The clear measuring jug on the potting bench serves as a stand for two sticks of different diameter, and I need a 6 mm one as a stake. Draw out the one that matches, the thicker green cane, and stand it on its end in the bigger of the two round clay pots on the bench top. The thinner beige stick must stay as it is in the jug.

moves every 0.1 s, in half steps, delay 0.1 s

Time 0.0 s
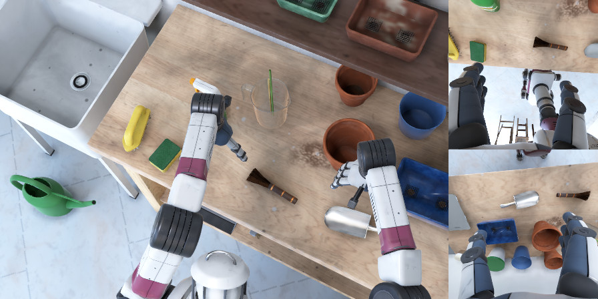C567 R554875375500600500412500548126t500425645i523574647m500574647r477574647e560826296 L460883412500600500588500452126t500576645i523426647m500426647r477426647e446813335

hold
Li500498499r500498499
Li500490495r500490495
Li500486493r500486493
Li500480489r500480489
Li500485491r500485491
Li500487491r500487491
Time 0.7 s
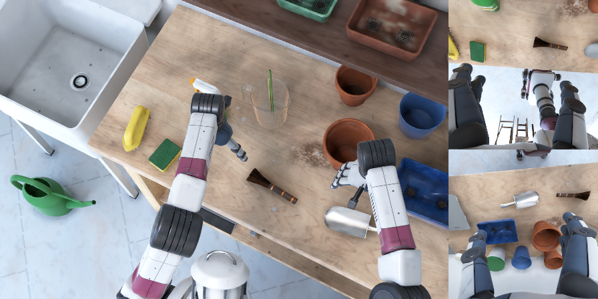C567 R554875375500600500412500548126t500425645i523574647m500574647r477574647e560826296 L460883412500600500588500452126t500576645i523406636m500426647r477406636e446813335

Li500491493r500491493
hold
Lt500499500m500501500
L501498504501500494500t500491500m500509500
L503496508500500486500t500488500m500512500
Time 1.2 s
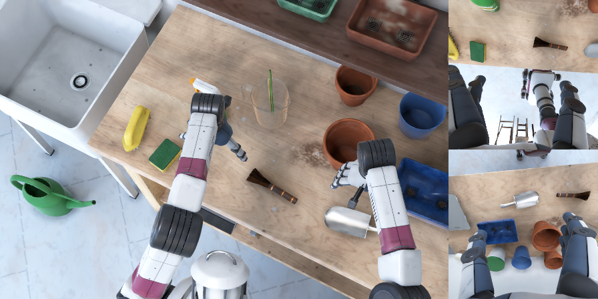C567 R554875375500600500412500548126t500425645i523574647m500574647r477574647e560826296 L460883413502600500588499452126t500573645i523398630m500429647r477398630e445813335

L507492517499502474500t500489500m500511500
L511488529501504457500t500491499m500511499e452488525
L515484538502508441500t500493500m500511500e435490536
L520480547504512428500t500494500m500511500e406492553
L524478557509518425500t500494500m500512500
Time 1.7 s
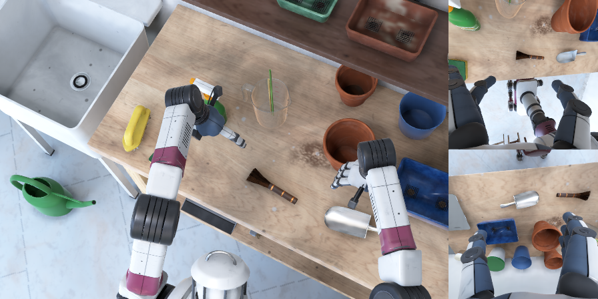C567 R554875375500600500412500548126t500425645i523574647m500574647r477574647e560826296 L465879421544590499576463447094t500559645i523398630m500447647r477398630e429810344

L527478560514520427500t500493500m500512500
L531480560519520436500t500492499m500512500
L533478561525520445500t500491499m500512500
L535478561531514458500t500491500m500505500
L533480559537504469500t500491500m500505500
